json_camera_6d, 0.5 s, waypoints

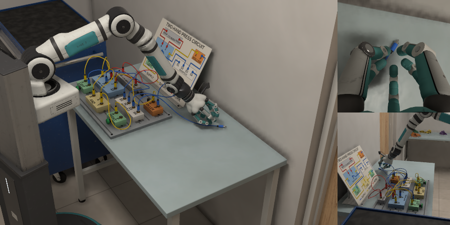R 201 24 2304, 70 60 38, -24 70 -67, 29, tips 0 -23 147, 22 -7 147, 13 19 147, -13 18 147, -22 -7 147. Base. Camera 1346, 0 -83 -55
{"arm": {"position": [0.201, 0.024, 2.304], "rotation": [0.670, -0.380, -0.637, -0.242, 0.700, -0.672], "gripper": 0.029, "thumb": [0.000, -0.023, 0.147], "index": [0.022, -0.007, 0.147], "middle": [0.013, 0.019, 0.147], "ring": [-0.013, 0.018, 0.147], "little": [-0.022, -0.007, 0.147]}, "base": [0.000, 0.000, 0.000]}

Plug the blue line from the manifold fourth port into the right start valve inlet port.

{"arm": {"position": [0.227, 0.051, 2.320], "rotation": [0.686, -0.405, -0.604, -0.173, 0.715, -0.677], "gripper": 0.029, "thumb": [0.000, -0.023, 0.147], "index": [0.022, -0.007, 0.147], "middle": [0.013, 0.019, 0.147], "ring": [-0.013, 0.019, 0.147], "little": [-0.022, -0.007, 0.147]}, "base": [0.000, 0.000, 0.000]}
